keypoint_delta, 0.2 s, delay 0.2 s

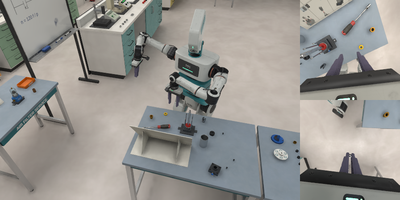R -148 1088 1593, -13 99 6, -38 0 -93, 9. L 155 1167 1300, 1 100 2, -81 0 58, 56. Base. Camera 1348, -2 65 76, 100 3 0

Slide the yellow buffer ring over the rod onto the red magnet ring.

R500500500497500492503500508 L453585558503500505488501487 B500500500
